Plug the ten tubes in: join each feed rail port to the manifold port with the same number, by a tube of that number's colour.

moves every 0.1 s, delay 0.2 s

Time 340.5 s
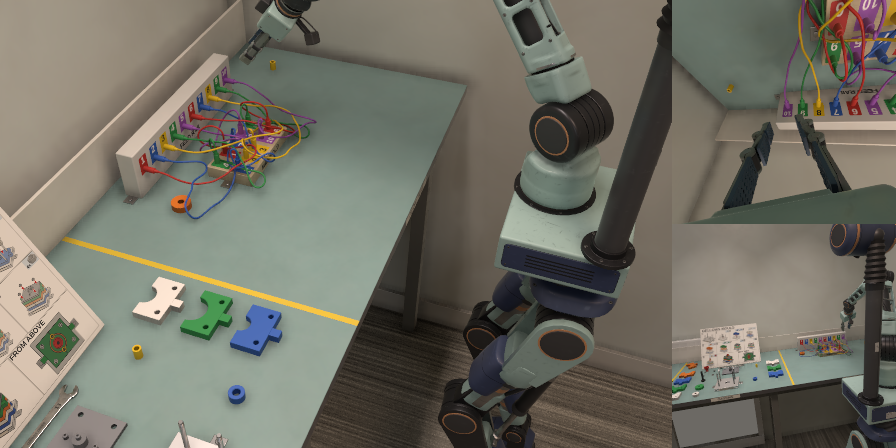C543 R452707615450576541467526409055e564621557

R506486497
R502494499
hold
R500500500
hold
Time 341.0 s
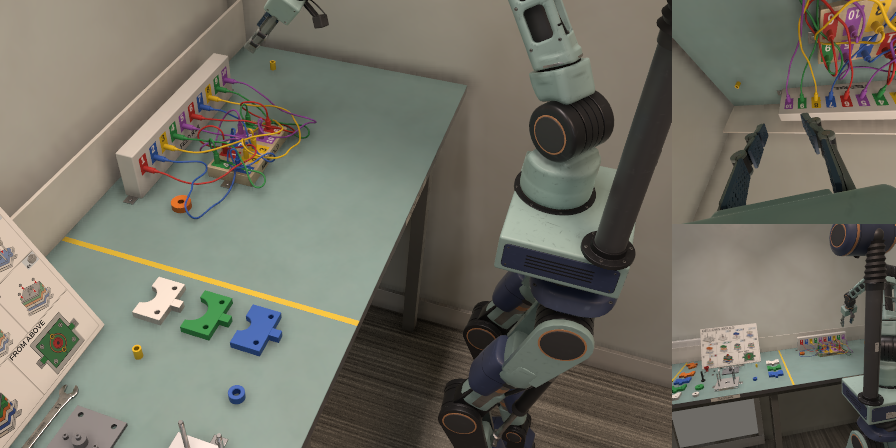C543 R455700614450577540467526409060e568618555

hold
hold
hold
hold
hold
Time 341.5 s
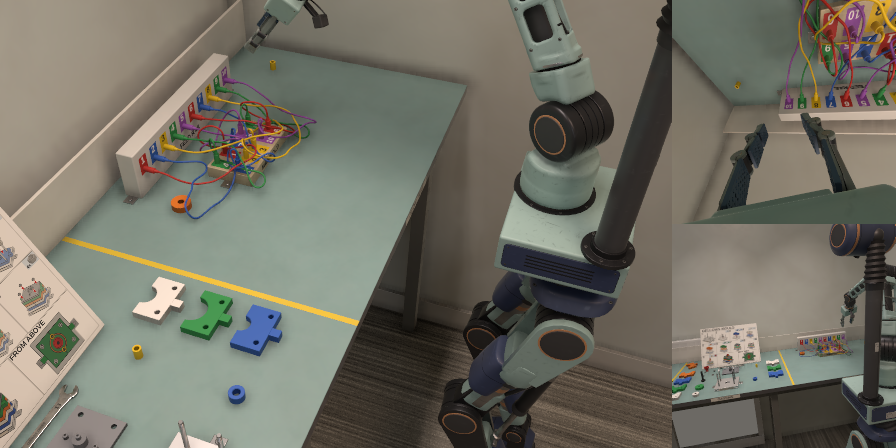C543 R455700614450577540467526409060e568618555

hold
hold
hold
hold
hold
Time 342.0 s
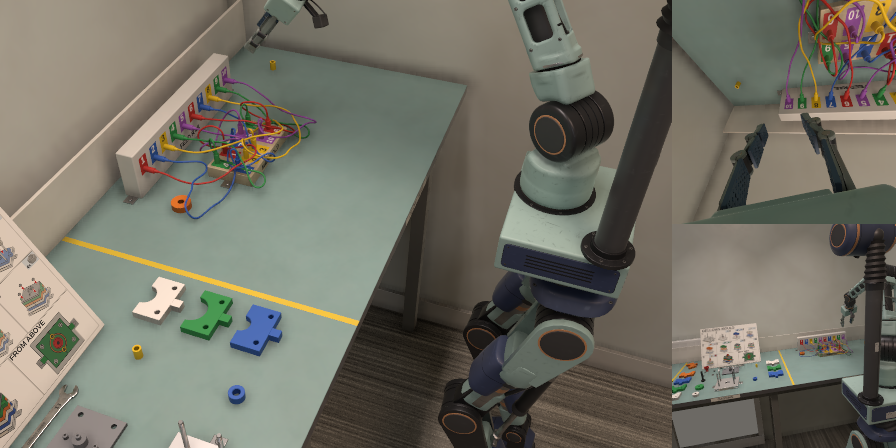C543 R455700614450577540467526409060e568618555

done
